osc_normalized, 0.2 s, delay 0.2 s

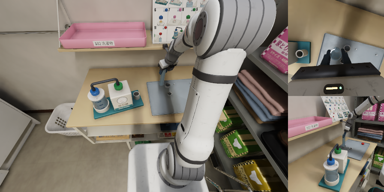R 598 -15 950, 32 13 -94, 40 -91 1, 33. Camera -1 146 1443, 62 -3 -78, -5 -100 0

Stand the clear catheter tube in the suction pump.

[-0.077, 0.173, 0.032, 0.003, -0.003, 0.232, 0.48]
